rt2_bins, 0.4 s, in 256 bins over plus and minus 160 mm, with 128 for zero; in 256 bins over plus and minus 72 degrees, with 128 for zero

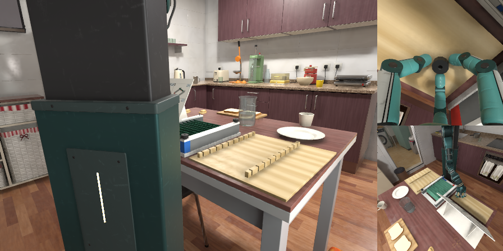R 509 227 25, 4 5 -100, -44 -90 -6, 33, tips 0 -25 152, 22 12 153, -21 12 152. Base. Camera -450 -238 322, 93 25 -26, 26 -97 -2

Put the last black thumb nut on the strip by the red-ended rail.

0 128 128 128 128 128 128 223 128 131 128 124 126 128 132 126 128 128 128 128
